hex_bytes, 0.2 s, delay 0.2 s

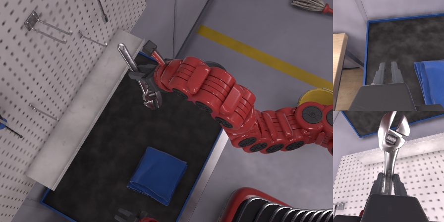R -76 874 402, -54 74 41, -71 -13 -70, 21. L -144 1183 56, -60 74 31, 46 0 89, 12. Camera 1313, 0 95 32, 100 0 0

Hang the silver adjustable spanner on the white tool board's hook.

7FA7FE8057F98027F7FFF8018048017FF800801D93
